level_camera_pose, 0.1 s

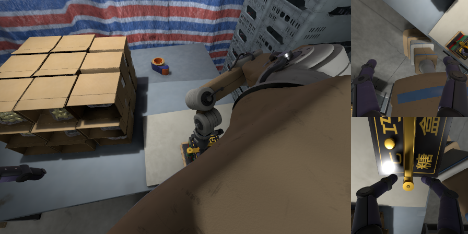R 99 612 242, -1 100 0, 17 0 -99, 46, tips 0 -31 146, 0 31 147. L -265 227 -7, 0 100 0, 67 0 74, 126, tips 0 75 146, 0 -74 147. Base. Head -48 56. Camera 775, 0 83 56, 100 0 0
R525653311499600500517500401046t500500500i500500500 L434557248500600500567500574126t500500500i500500500 B500500500 E500500

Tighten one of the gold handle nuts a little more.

R517653309500600501517501401045
